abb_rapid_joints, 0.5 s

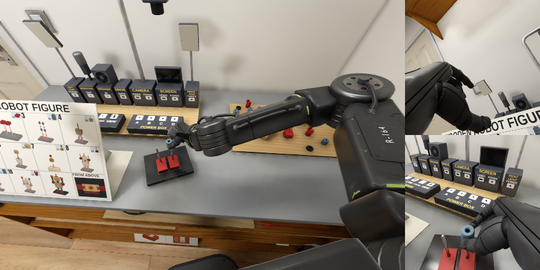R joints 93 38 -104 130 32 -61 133, 464 12 955, 9 62 -78, 99 -16 -1, 7, tips 12 26 105, 13 55 105, 6 37 57, -8 34 50, -18 34 46. L joints 141 110 -115 137 47 -39 55, 460 362 1176, 78 -19 -60, -62 -13 -77, 36, tips 13 -6 104, 13 -73 105, 5 -37 62, -8 -34 55, -18 -33 50. Torso joints 680. Base. Head -12 48. Camera 130 -16 1349, 65 -14 -74, -21 -98 0
T_ROB_R: MoveAbsJ [92.7,38.2,-104.1,129.7,32.3,-60.8,133.2], vmax, fine, tool0;
T_ROB_R: g_MoveTo 7.1;
T_ROB_R: Set_thumb [12.4,26.3,104.9];
T_ROB_R: Set_index [12.7,55.3,105.2];
T_ROB_R: Set_middle [5.5,36.7,57.0];
T_ROB_R: Set_ring [-8.2,34.5,50.1];
T_ROB_R: Set_little [-18.2,34.3,45.6];
T_ROB_L: MoveAbsJ [140.6,110.1,-115.4,137.1,47.4,-38.7,54.8], vmax, fine, tool0;
T_ROB_L: g_MoveTo 36.3;
T_ROB_L: Set_thumb [13.0,-5.8,104.3];
T_ROB_L: Set_index [12.7,-72.8,105.4];
T_ROB_L: Set_middle [4.9,-36.8,62.5];
T_ROB_L: Set_ring [-8.0,-33.7,55.1];
T_ROB_L: Set_little [-17.7,-32.7,49.9];
Set_torso [680.2];
Set_base [0.0,0.0,0.0];
Set_head [-12.4,48.0];

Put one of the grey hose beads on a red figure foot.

T_ROB_R: MoveAbsJ [88.1,37.4,-107.1,127.8,25.0,-59.4,135.6], vmax, fine, tool0;
T_ROB_R: g_MoveTo 0.0;
T_ROB_R: Set_thumb [13.1,33.1,103.1];
T_ROB_R: Set_index [13.5,48.7,103.6];
T_ROB_R: Set_middle [5.4,36.7,57.5];
T_ROB_R: Set_ring [-8.3,34.6,49.8];
T_ROB_R: Set_little [-18.0,34.3,45.6];
T_ROB_L: MoveAbsJ [140.7,109.9,-115.1,137.0,47.8,-39.0,54.7], vmax, fine, tool0;
T_ROB_L: g_MoveTo 36.5;
T_ROB_L: Set_index [12.8,-72.1,105.4];
T_ROB_L: Set_ring [-7.9,-33.9,54.5];
T_ROB_L: Set_little [-17.6,-32.7,50.0];
Set_torso [677.9];
Set_base [-0.1,-0.1,0.0];
